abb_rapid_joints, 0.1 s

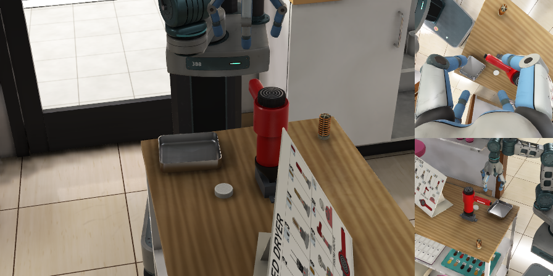R joints 13 -45 -2 93 9 89 25, 493 113 331, -1 -1 -100, 100 -6 -1, 102, tips 0 -59 157, 62 0 158, 0 62 158, -62 0 158. Torso joints 587. Base. Camera 1844 56 901, -84 -2 -53, -1 100 -3
MoveAbsJ [13.3,-44.7,-2.1,93.2,9.4,89.4,25.3], vmax, fine, tool0;
g_MoveTo 102.1;
Set_thumb [0.0,-58.7,157.3];
Set_index [62.4,0.0,157.5];
Set_middle [0.0,62.3,157.5];
Set_ring [-62.4,0.0,157.5];
Set_torso [586.6];
Set_base [0.0,0.0,0.0];

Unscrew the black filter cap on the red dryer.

MoveAbsJ [11.7,-40.9,4.4,86.6,8.2,89.1,51.8], vmax, fine, tool0;
g_MoveTo 82.1;
Set_thumb [0.0,-50.4,157.3];
Set_index [50.4,0.0,157.5];
Set_middle [0.0,50.3,157.5];
Set_ring [-50.3,0.0,157.5];
Set_base [0.2,0.0,0.0];
